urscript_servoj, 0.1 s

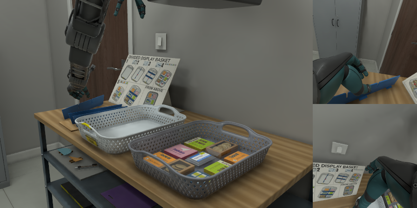R joints 122 12 -129 77 -59 104 -7, 543 -148 463, 9 2 -100, -54 -84 -7, 96, tips 15 -12 123, 21 106 124, 4 106 125, -13 107 122. L joints 41 -4 -38 28 2 -7 75, 720 6 85, 31 -62 -72, -93 -34 -11, 24, tips 15 -28 124, 21 -66 125, 4 -66 125, -12 -67 122. Torso joints 590. Base. Camera -482 590 367, 73 -64 -25, -66 -75 0
servoj([2.1279, 0.2063, -2.2447, 1.3518, -1.0259, 1.8088, -0.1282]) # right
rq_move(0) # right
set_thumb([0.015, -0.012, 0.123]) # right
set_index([0.021, 0.106, 0.124]) # right
set_middle([0.004, 0.106, 0.125]) # right
set_ring([-0.013, 0.107, 0.122]) # right
servoj([0.7116, -0.0657, -0.6673, 0.4866, 0.0395, -0.1146, 1.3159]) # left
rq_move(192) # left
set_thumb([0.015, -0.028, 0.124]) # left
set_index([0.021, -0.066, 0.125]) # left
set_middle([0.004, -0.066, 0.125]) # left
set_ring([-0.012, -0.067, 0.122]) # left
set_torso([0.590])
set_base([0.000, 0.000, 0.0000])

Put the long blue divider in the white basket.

servoj([2.1279, 0.2059, -2.2448, 1.3505, -1.0263, 1.8092, -0.1291]) # right
servoj([0.6692, -0.0459, -0.6489, 0.5679, 0.0192, -0.1502, 1.3134]) # left
set_thumb([0.015, -0.027, 0.125]) # left
set_base([0.004, 0.000, 0.0000])
